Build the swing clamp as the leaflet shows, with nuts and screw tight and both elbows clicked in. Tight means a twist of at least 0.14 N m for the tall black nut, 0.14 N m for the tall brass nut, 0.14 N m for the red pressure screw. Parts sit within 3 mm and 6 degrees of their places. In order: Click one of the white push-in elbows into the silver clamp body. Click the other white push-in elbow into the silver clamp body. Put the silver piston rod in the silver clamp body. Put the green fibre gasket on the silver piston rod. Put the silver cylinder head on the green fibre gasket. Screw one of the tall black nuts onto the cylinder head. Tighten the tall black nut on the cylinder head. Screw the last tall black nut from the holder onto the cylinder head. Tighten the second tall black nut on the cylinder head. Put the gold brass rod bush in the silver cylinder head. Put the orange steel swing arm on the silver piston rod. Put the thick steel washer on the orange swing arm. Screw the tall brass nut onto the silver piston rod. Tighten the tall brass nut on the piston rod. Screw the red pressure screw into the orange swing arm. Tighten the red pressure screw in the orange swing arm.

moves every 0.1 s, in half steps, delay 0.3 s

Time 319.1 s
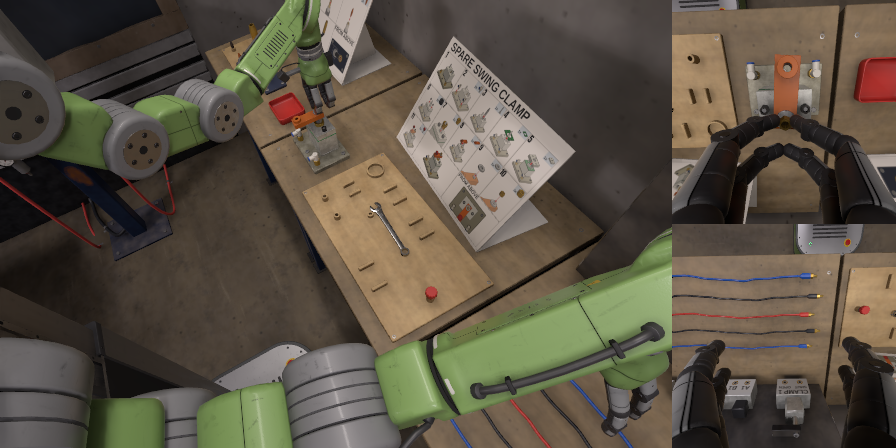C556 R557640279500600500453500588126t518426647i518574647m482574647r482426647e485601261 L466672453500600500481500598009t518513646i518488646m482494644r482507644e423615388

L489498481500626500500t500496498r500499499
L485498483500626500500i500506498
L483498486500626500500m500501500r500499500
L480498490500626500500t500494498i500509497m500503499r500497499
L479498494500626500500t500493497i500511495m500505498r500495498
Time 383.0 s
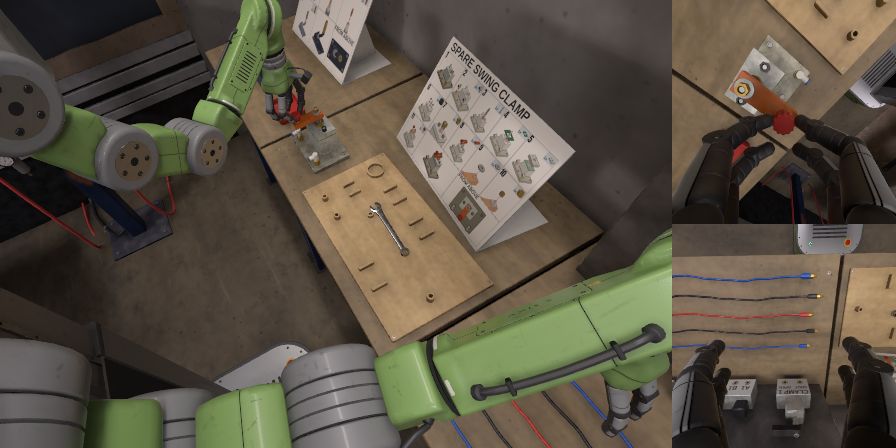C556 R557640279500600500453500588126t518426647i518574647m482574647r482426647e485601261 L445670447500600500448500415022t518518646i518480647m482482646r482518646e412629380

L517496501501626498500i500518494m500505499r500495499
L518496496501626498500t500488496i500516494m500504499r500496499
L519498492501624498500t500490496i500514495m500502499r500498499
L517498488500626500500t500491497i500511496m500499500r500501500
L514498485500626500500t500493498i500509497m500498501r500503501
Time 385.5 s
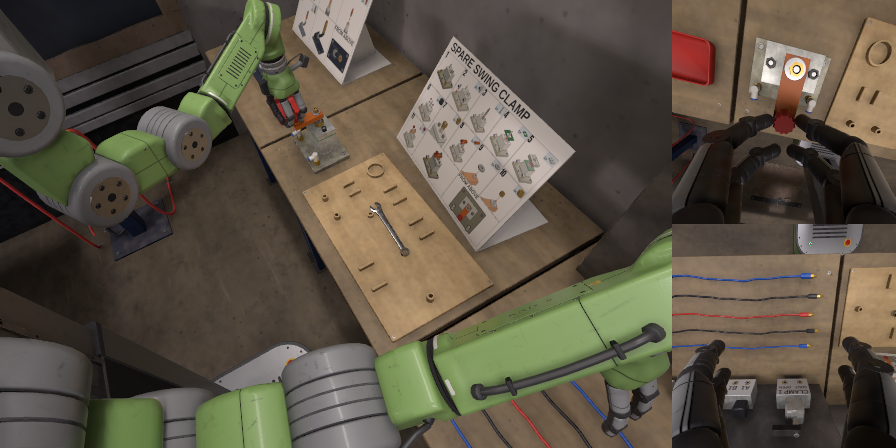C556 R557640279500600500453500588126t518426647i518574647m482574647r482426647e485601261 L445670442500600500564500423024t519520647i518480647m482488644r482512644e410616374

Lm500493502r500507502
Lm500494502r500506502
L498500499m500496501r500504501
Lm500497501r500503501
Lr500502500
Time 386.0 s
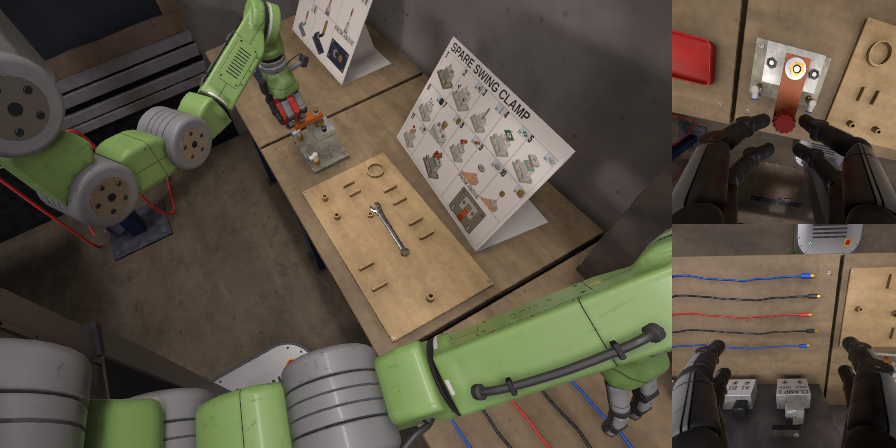C556 R557640279500600500453500588126t518426647i518574647m482574647r482426647e485601261 L445670442500600500564500423031t519523647i518476647m482480645r482520646e410616374

hold
Lr500501500
L502498494500474500500
L507500491500428500500
L513500490500390500500
L516500492500376500500
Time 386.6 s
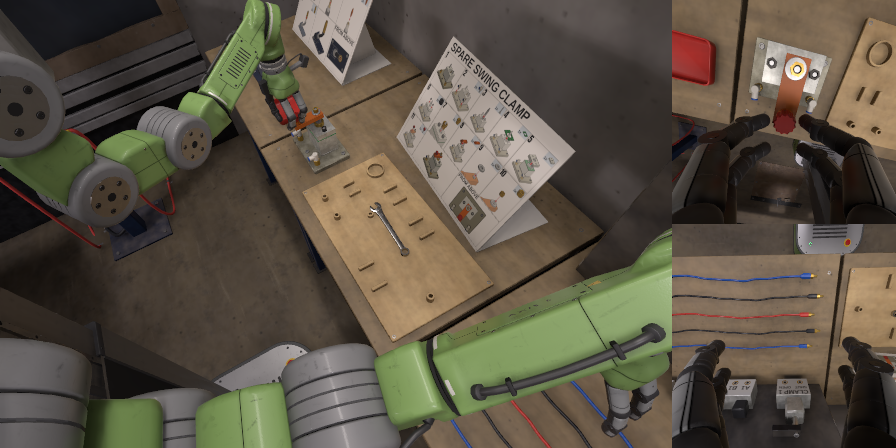C556 R557640279500600500453500588126t518426647i518574647m482574647r482426647e485601261 L445670442500600500565500424031t519523647i518476647m482477647r482523646e410616374

L518498496500374500500
L518498499502374501500
L519498502500376500500
L515498507500376500500
L511498511500374500500
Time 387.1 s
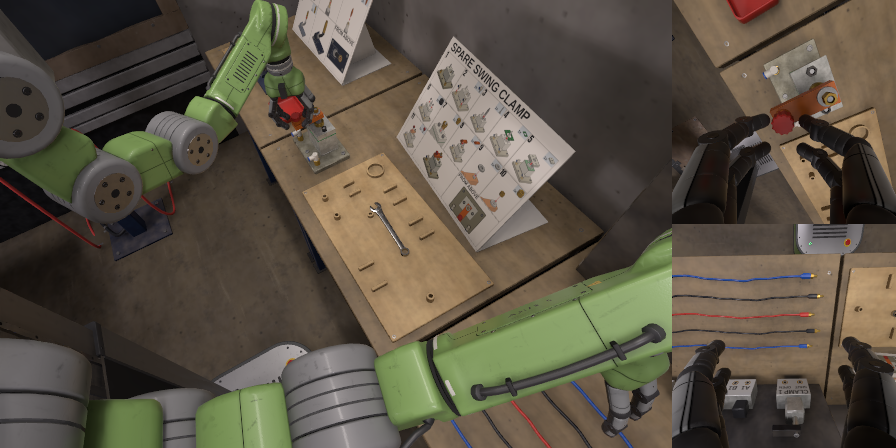C556 R557640279500600500453500588126t518426647i518574647m482574647r482426647e485601261 L449670441500600500599500512031t519523647i518476647m482477647r482523647e411620375

L509498515501374498500
L506498515501374498500
L500498516500374500500
L496498518500374500500
L494498518500374500500
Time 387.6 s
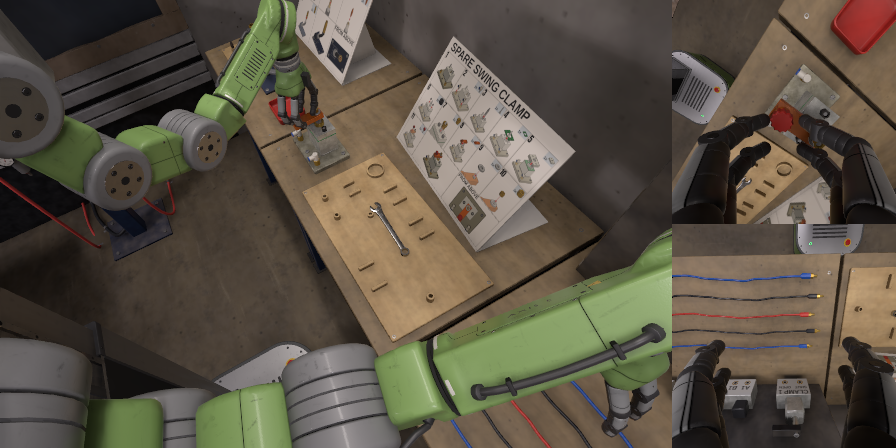C556 R557640279500600500453500588126t518426647i518574647m482574647r482426647e485601261 L453670444500600500533500594031t519523647i518476647m482477647r482523647e414622378

L490498515500374500500
L486498512500376500500t499500500
L483498509500374500500
L481498505500374500500
L479498501500374500500
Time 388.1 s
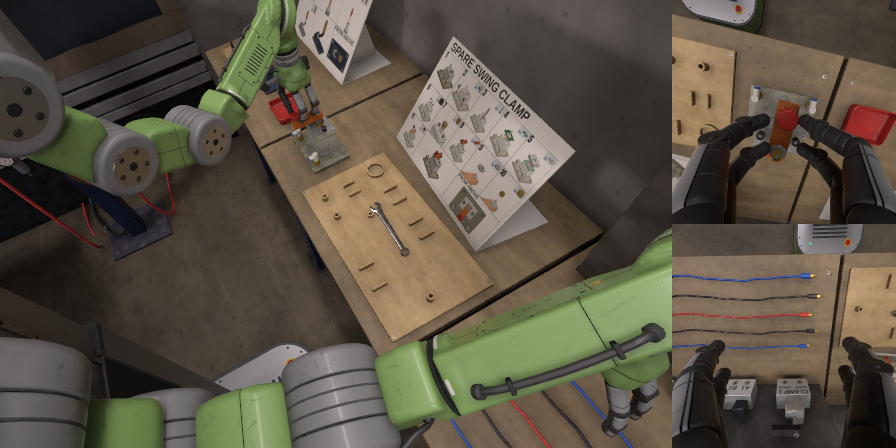C556 R557640279500600500453500588126t518426647i518574647m482574647r482426647e485601261 L452670448500600500430500572031t519524647i518476647m482477647r482523647e415623382

L478498498500376500500
L481498492500374500500
L481498488500374500500
L484498485500374500500
L485498483500374500500
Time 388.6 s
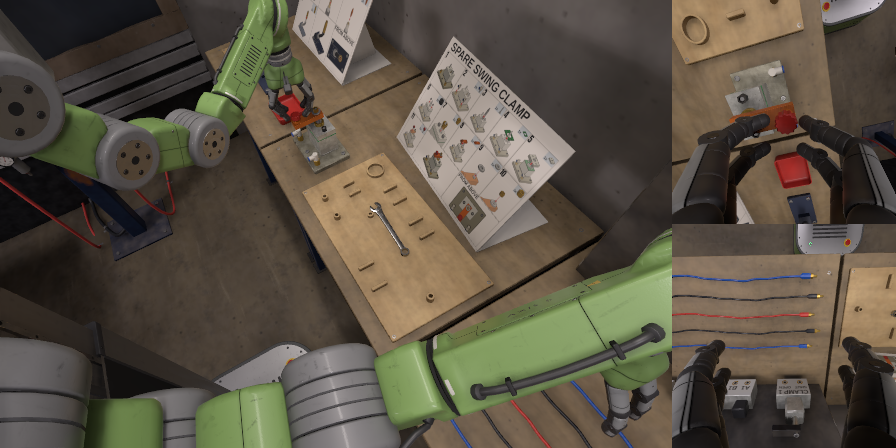C556 R557640279500600500453500588126t518426647i518574647m482574647r482426647e485601261 L447670450500600500405500469031t518524647i518476647m482477647r482523647e413625383

L491498485500392500500t500495500i500506500m500505500r500495500
L495498486500426500500
L501498496500486500500t500495500i500506500m500505500r500495500
L502498507500558500500t500498499i500504499m500504499r500497499
L505498514500606500500t500494498i500510496m500509497r500491497
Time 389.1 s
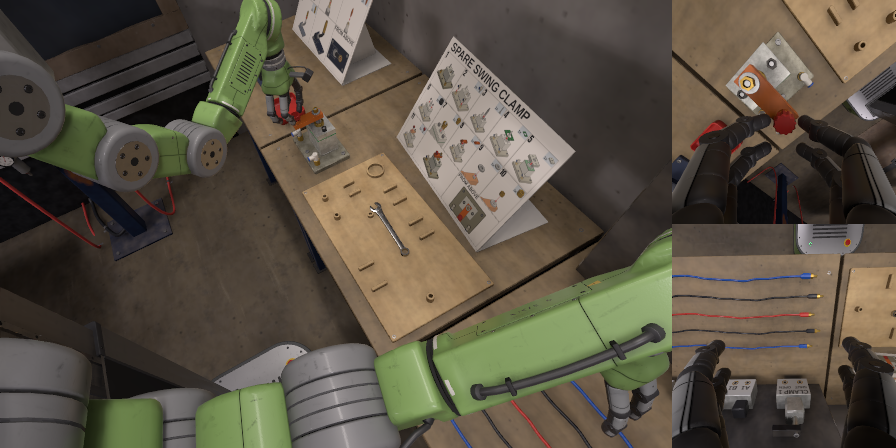C556 R557640279500600500453500588126t518426647i518574647m482574647r482426647e485601261 L444670446500600500478500403026t518521647i518479647m482479647r482521647e411629380

L509498515500624500500t500489496i500516493m500515494r500486494
L511498511500626500500t500488496i500517493m500515494r500485494
L515498507500626500500t500488496i500516494
L518498504500626500500t500490496i500514495m500504499r500496499
L518498499501626498500t500491497i500511496m500501500r500499500
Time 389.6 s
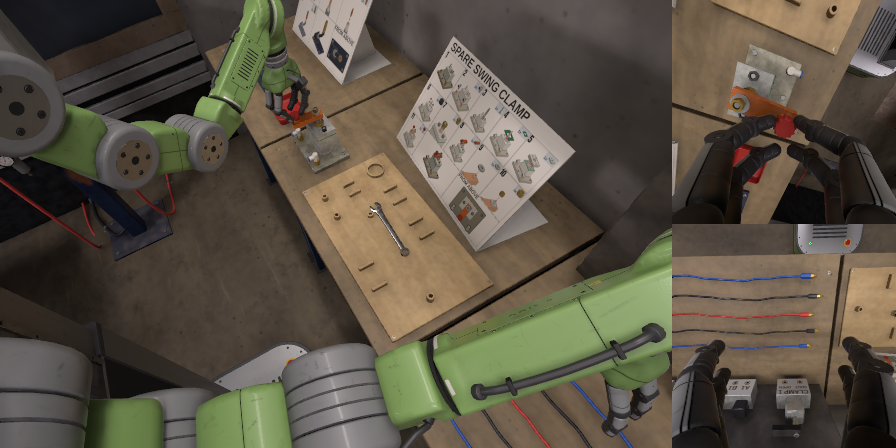C556 R557640279500600500453500588126t518426647i518574647m482574647r482426647e485601261 L446670449500600500423500436017t518517646i518484645m482492643r482509643e412627382

L519498495501626498500t500493498i500509498m500500501r500500501
L520500490501626498500t500493498i500507498m500498501r500501501
L517500488500626500500t500494498i500506498m500498501r500502501
L515500484500626500500t499494498i500503499m500496501r500504501
L515500481500626500500t499495499i500502500m500496502r500505502
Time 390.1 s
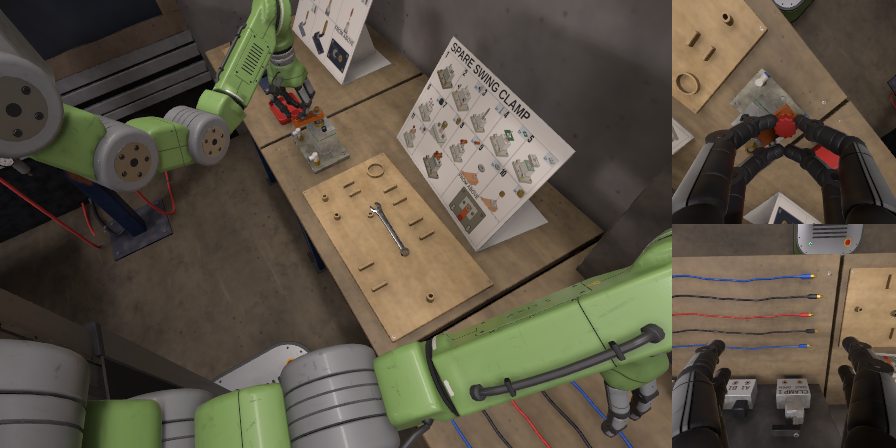C556 R557640279500600500453500588126t518426647i518574647m482574647r482426647e485601261 L450670449500600500409500541018t519518646i518485646m482493643r482508643e414624383

L512500479501626498500t499496499m500496502
L506500479501626498500i501504499m500498501r500502501
L499500479500626500500i501505499
L493500479500626500500t500497499i501504498m500498500r500502500
L489500481498626499500t500498499i501504499r500502501
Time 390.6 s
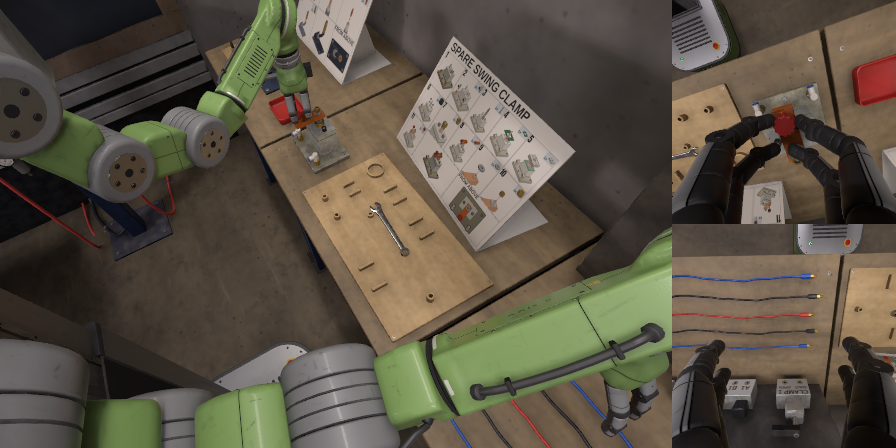C556 R557640279500600500453500588126t518426647i518574647m482574647r482426647e486601262 L453670445500600500496500600020t519518647i518482647m482489645r482512645e415623380

L487500485498626499500i501503499m500498500r500502501
L483500486500626500500t499496499i501506499m500501500r500499500
L480498490500626500500t499495499i501508498m500503499r500496499
L479498494500626500500t499494498i501509497m500504498r500495498
L480498500500626500500i501508498m500503499r500497499
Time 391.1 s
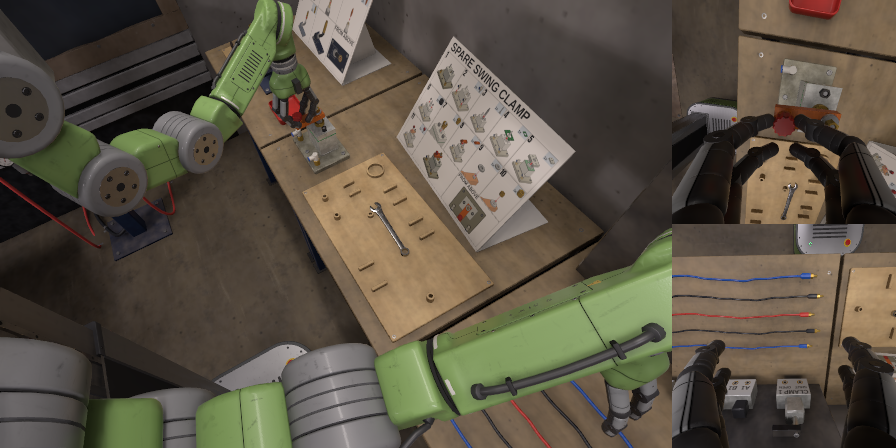C556 R557640279500600500453500588126t518426647i518574647m482574647r482426647e485601261 L451670441500600500593500537020t519518646i518482647m482487645r482514646e412621375

L480498502500626500500t500495498i501505498m500499500r500501500
L483498505500608500500t500498499i501503499r500501500
L489496504500574500500t500501500i500501500m500499500
L496496499500514500500i500499500m500499500r500501500
L503498492500444500500t500501500i500498500m500498500r500502500
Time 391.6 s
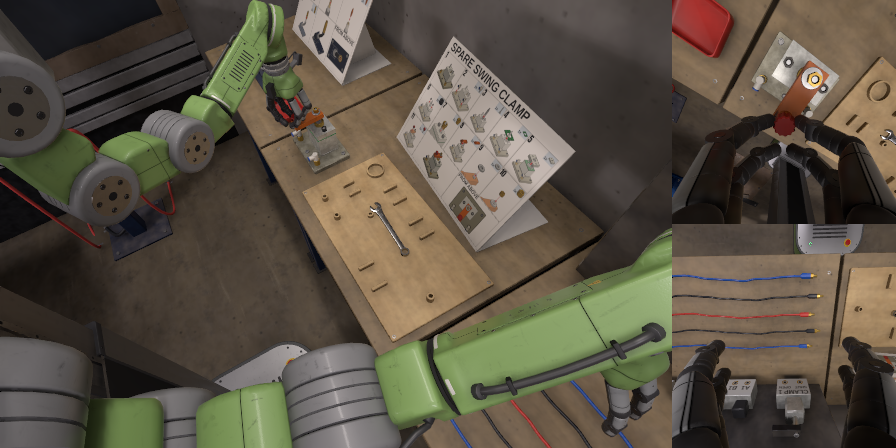C556 R557640279500600500453500588126t518426647i518574647m482574647r482426647e485601261 L446670442500600500577500436020t518518647i518482647m482489644r482511645e410618374

L511500489500394500500t500502500i500497500m500497501r500503501
L517500491500376500500t500503500i500497500m500497501r500504501
L519498495500374500500t500504500i500496500m500492501r500508501
L518498499502374501500t500502500m500492501r500508501
L518498504500374500500m500493501r500507501
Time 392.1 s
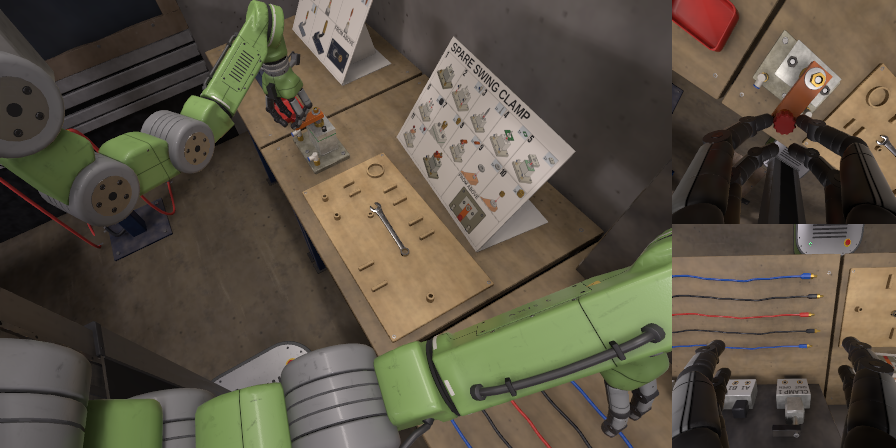C556 R557640279500600500453500588126t518426647i518574647m482574647r482426647e485601261 L448671441500600499598500478027t518522647i518479647m482486645r482514645e411619374

L514498508500374500500m500496501
L511498511501374498500
L510498513501374498500m500498500
L506498515500374500500m500499500
L502498517500374500500
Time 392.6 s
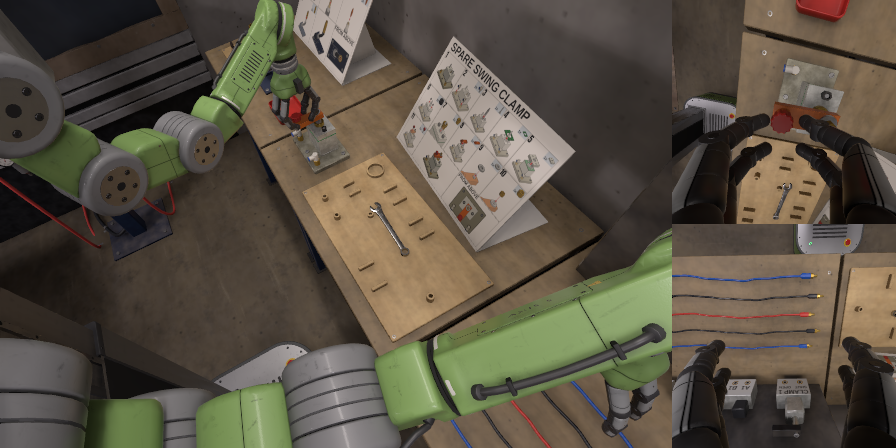C556 R557640279500600500453500588126t518426647i518574647m482574647r482426647e485601261 L452670442500600500571500571032t518524647i518476647m482478646r482522646e413622376

L498498519500374500500
L494498518500374500500
L488498516500374500500
L486498512500376500500
L483496509500376500500
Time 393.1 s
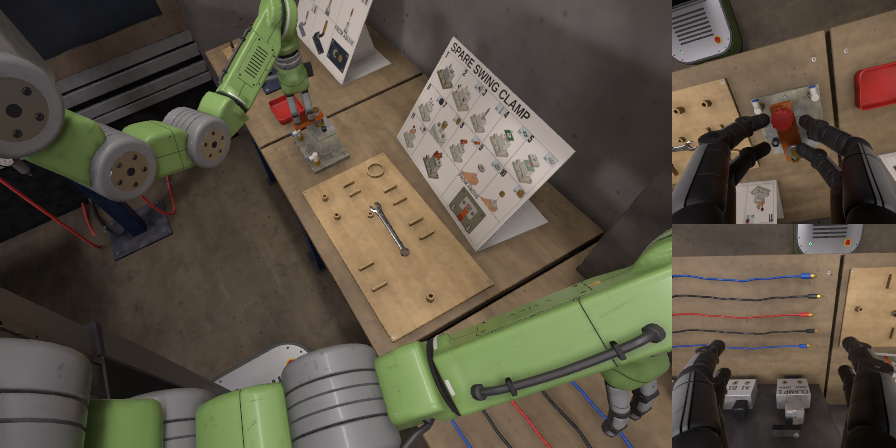C556 R557640279500600500453500588126t518426647i518574647m482574647r482426647e485601261 L453670447500600500468500595032t518524647i518476647m482477646r482523646e415623380

L481498505500374500500
L479498501500374500500
L480498497500374500500
L481498492500374500500
L483500489500374500500
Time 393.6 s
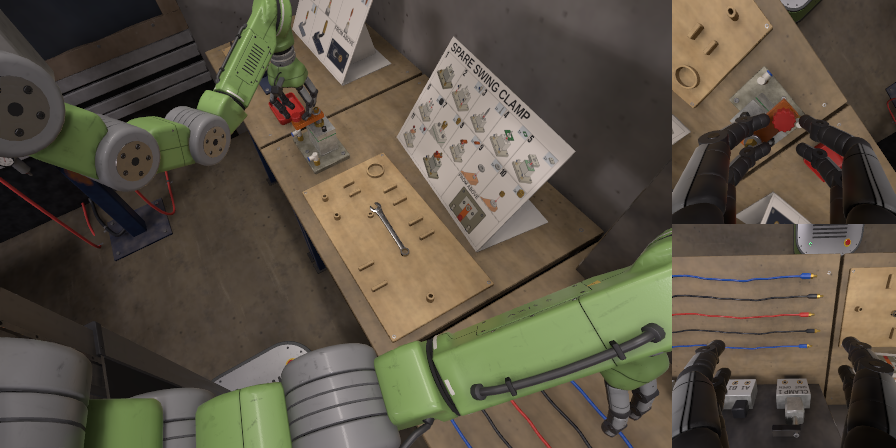C556 R557640279500600500453500588126t518426647i518574647m482574647r482426647e485601261 L449670450500600500400500502032t518524647i518476647m482477646r482523646e414625383

L483498486500376500500
L486498482500376500500
L491498485500400500500
L497498490500448500500
hold
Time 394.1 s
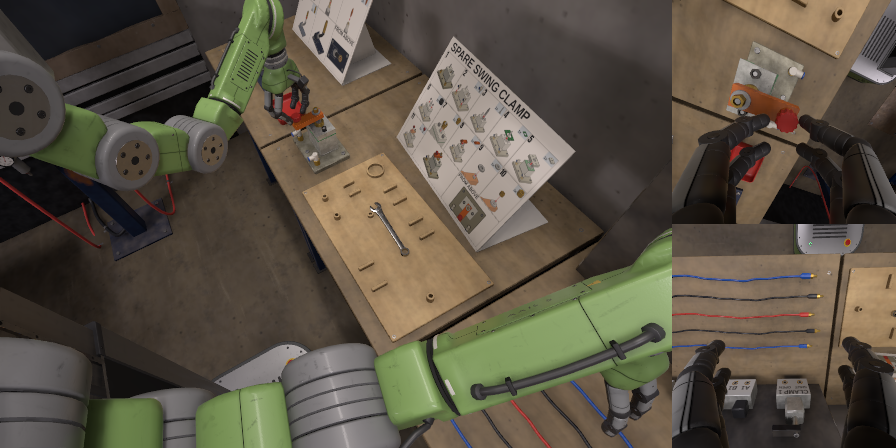C556 R557640279500600500453500588126t518426647i518574647m482574647r482426647e485601261 L445670447500600500454500411032t518524647i518476647m482477646r482523646e412629380

hold
hold
L498498496500484500500t500494499i500506499m500504500r500496500
L497498495500480500500
L499498502500526500500t500495500i500506500m500504500r500496500
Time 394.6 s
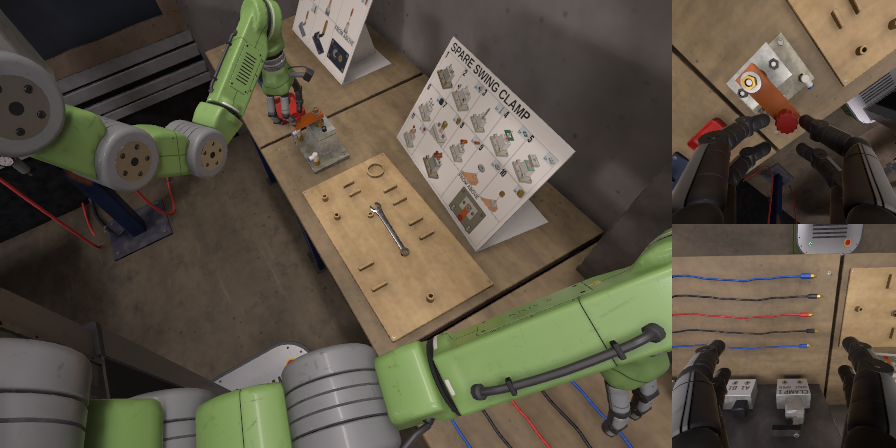C556 R557640279500600500453500588126t518426647i518574647m482574647r482426647e485601261 L445670446500600500475500403032t518524647i518476647m482477646r482523646e411629380

L503498510500586500500t500499500i500501500m500501500r500499500
L509498515500618500500t500495498i500508497m500507498r500493498
L512498514500624500500t500490496i500516494m500514495r500486495
L514498511500626500500t500487495i500519492m500518493r500482493
L516498505500626500500i500517493m500512495r500488495
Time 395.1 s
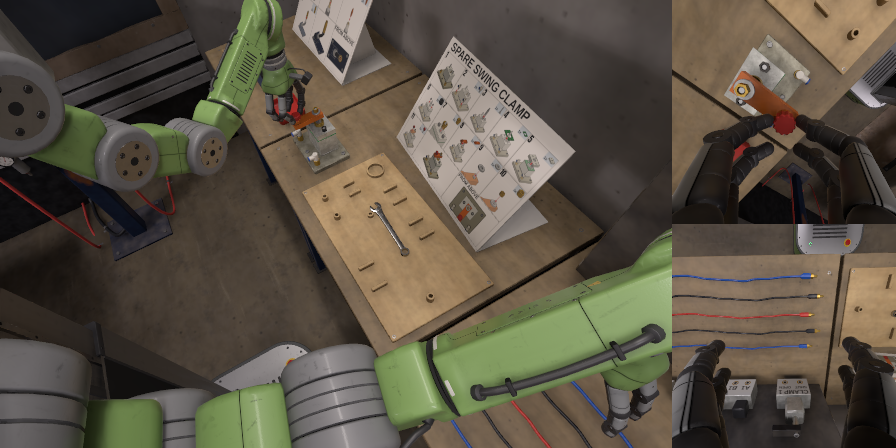C556 R557640279500600500453500588126t518426647i518574647m482574647r482426647e485601261 L445671447500600500448500415023t518519647i518481647m482481646r482519646e412629380

L517498501501626498500t500486495i500517493m500507497r500493497
L518496496501626498500t500487496i500515495m500504499r500496499
L517498491500626500500t500489496i500513495m500503499r500497499
L517498488500626500500t500490497i500513496m500502500r500498500
L517500485500626500500t500491497i500510496m500500501r500500501
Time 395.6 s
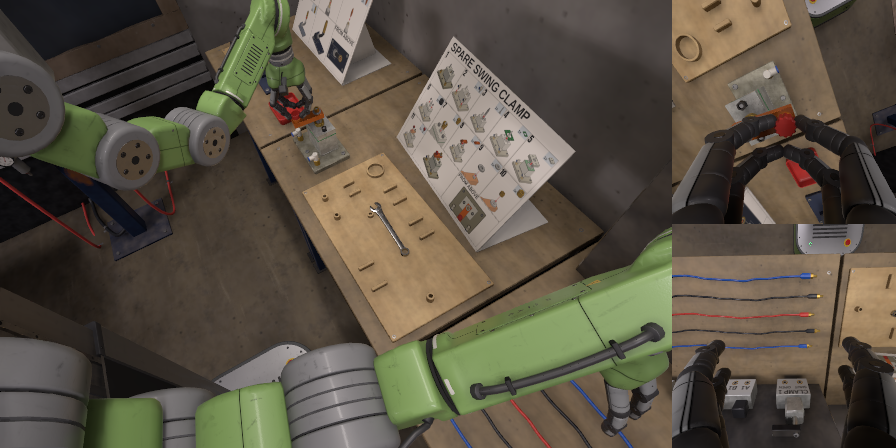C556 R557640279500600500453500588126t518426647i518574647m482574647r482426647e485601261 L449671450500600500400500509018t519518646i518484645m482494642r482506642e414625383

L514498483501626498500t499492498i500509497m500498501r500502501
L509500479501626498500t499493498i500507498m500497501r500503501
L506500479500626500500t499495498i500505498m500496501r500504501
L502500478500626500500t499496499i500504499m500495502r500505502
L496500479500626500500t500497499m500495502r500505502
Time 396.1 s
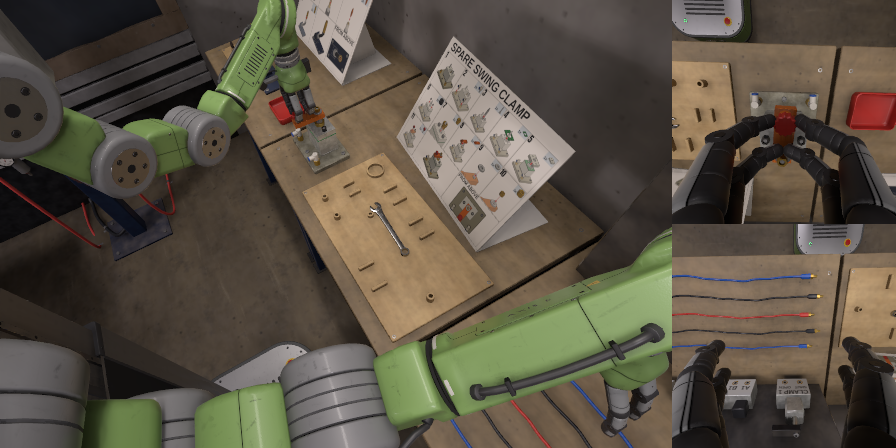C556 R557640279500600500453500588126t518426647i518574647m482574647r482426647e486601262 L453670447500600500464500593019t519518647i518483646m482492643r482508643e415623381

L492500481500624500500t500496499i501506499m500498501r500502501
L488500483500624500500
L484500485500626500500
L481500488500626500500t499497499i501506498
L481500492500626500500i501505498m500499500r500501500
